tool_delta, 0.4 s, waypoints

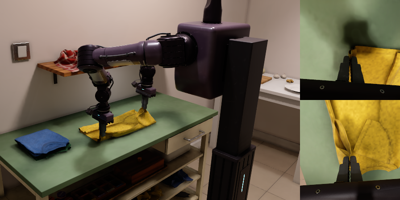R -8 599 1599, -6 100 2, -73 -6 68, 2. L -210 666 1371, -3 100 3, -73 -4 68, 3. Base. Camera 1492, 1 33 94, 100 -4 0

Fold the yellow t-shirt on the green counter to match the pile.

R500538509501502500499 L501508502503500500499 B500500500
